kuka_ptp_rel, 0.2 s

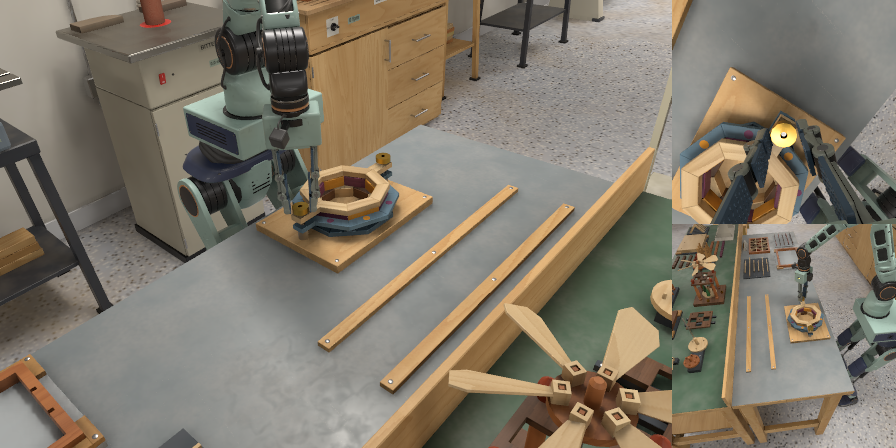R joints 10 19 -21 118 9 45 6, 391 -197 103, -1 0 -100, -67 -74 1, 35. Torso joints 359. Base. Camera 1081 -785 662, -59 58 -56, 73 68 -5

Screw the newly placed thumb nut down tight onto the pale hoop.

PTP_REL {A1 -0.03, A2 0.02, A3 0.02, A4 -0.02, A5 0.01, A6 0.01, A7 0.05}
GRIP(24.9)
